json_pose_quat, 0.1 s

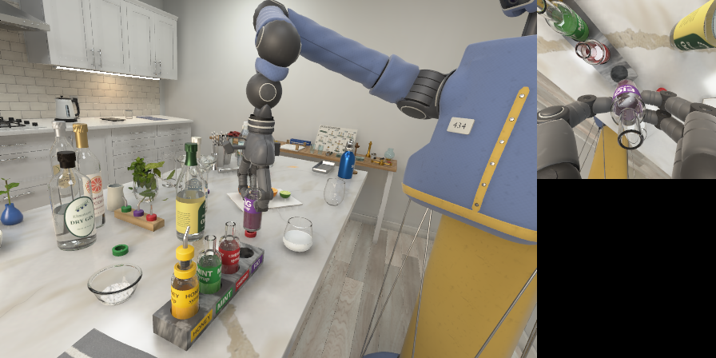R 692 -191 168, -1 -5 -100, -13 -99 5, 36, tips 0 -30 159, 15 29 160, -15 29 160. Base. Camera 967 364 423, -46 -84 -29, -88 46 9
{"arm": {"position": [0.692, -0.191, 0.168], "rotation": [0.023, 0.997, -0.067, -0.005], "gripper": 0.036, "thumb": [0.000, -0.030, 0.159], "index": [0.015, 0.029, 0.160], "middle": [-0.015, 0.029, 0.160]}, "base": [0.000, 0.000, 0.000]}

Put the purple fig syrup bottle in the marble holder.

{"arm": {"position": [0.701, -0.179, 0.157], "rotation": [0.022, 0.998, -0.066, -0.003], "gripper": 0.022, "thumb": [0.000, -0.013, 0.151], "index": [0.015, 0.013, 0.153], "middle": [-0.015, 0.015, 0.154]}}
